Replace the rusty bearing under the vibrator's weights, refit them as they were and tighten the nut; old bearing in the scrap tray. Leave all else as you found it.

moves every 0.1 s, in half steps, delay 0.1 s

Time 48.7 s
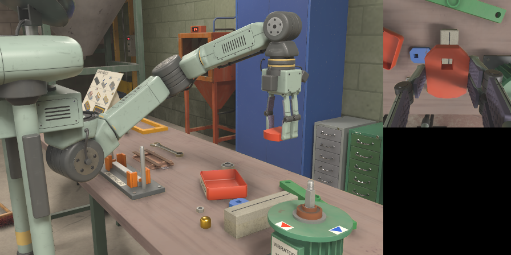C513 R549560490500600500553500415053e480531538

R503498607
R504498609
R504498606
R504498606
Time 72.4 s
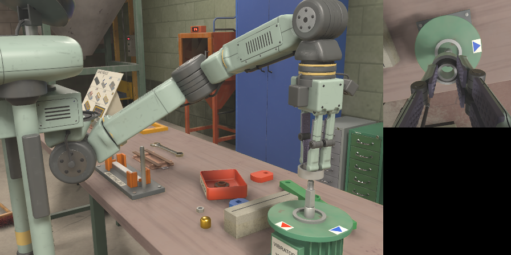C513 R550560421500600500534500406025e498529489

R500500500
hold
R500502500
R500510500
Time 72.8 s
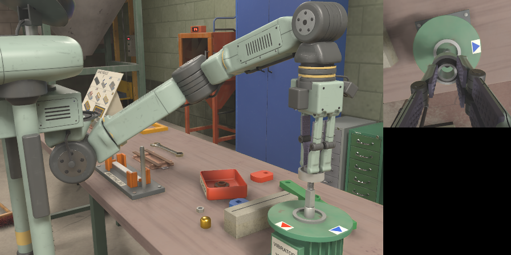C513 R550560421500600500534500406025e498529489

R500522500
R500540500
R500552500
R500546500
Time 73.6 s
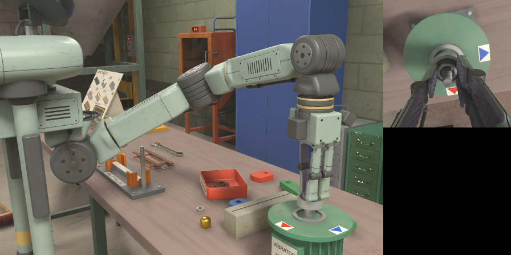C513 R550573421500600500534500406025e501534494

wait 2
R500514500
R500518500
R500524500
R500528500
R500534500
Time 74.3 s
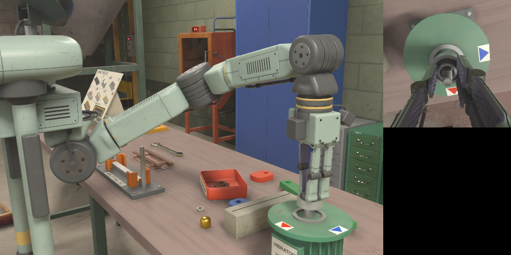C513 R550573421501600500534499406025e501534494

R503538501
R503540501
R503540501
R503540501
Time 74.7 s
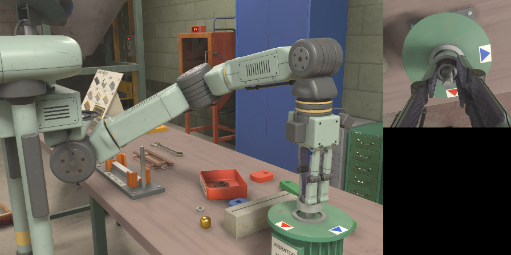C513 R550575421501600500534499406025e501535495

R503540501
R502538499
R502538499
R503540501
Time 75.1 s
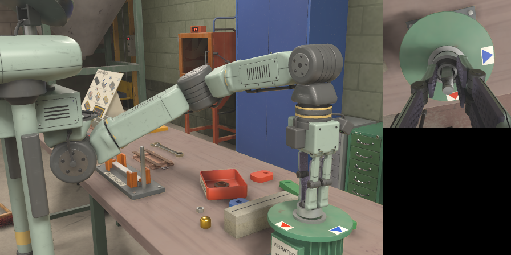C513 R550578421501600500534499406025e501536496

R503540501
R503540501
R502542499
R502546499
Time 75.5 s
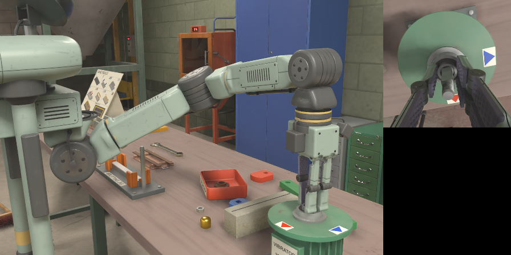C513 R550580421501600499534499406025e502536496

R503548501
R503552501
hold
R504504498
hold
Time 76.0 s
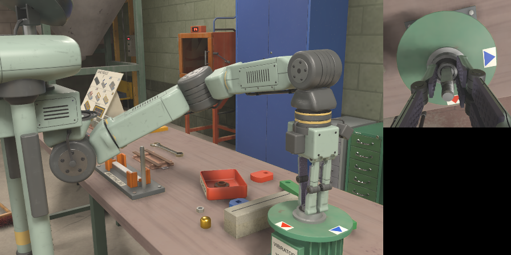C513 R550580421501600500534499406025e502536496

R502504499500500500500
hold
hold
hold
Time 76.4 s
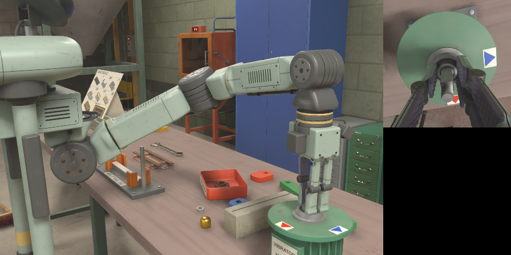C513 R550580421500600500534500406025e502536496

R500498500
R500494500501500502500
R500492500
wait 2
R499496498
R499500498500500500517
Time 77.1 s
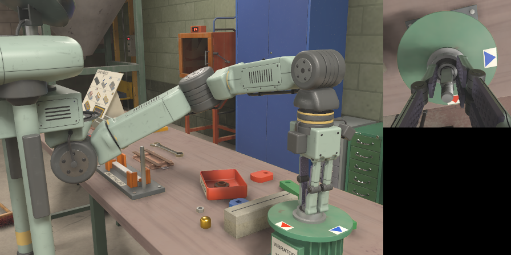C513 R550580421499600500534500406025e502536495

hold
R500502500
hold
hold
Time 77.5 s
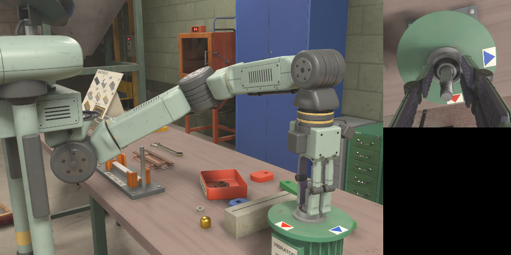C513 R550580421499600500534500406042e502536495

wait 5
R501502502
hold
hold
R501490502
R501474502
R499448498
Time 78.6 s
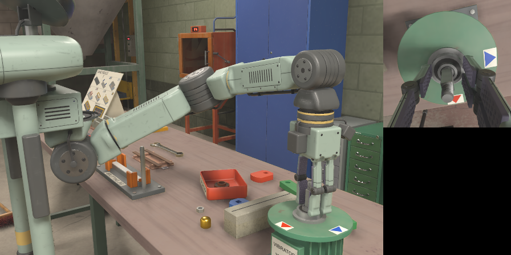C513 R550578422499600500534500406042e501535495

R499430498500500500534
R500434504
R500450513
R501468540500498500500
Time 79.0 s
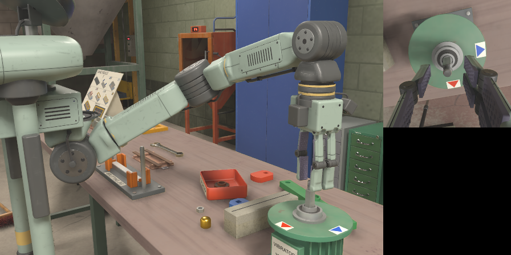C513 R550565422499600500534500406053e499530492

R501486570
R501496592500496500500
R502500606
R500500606500496500500
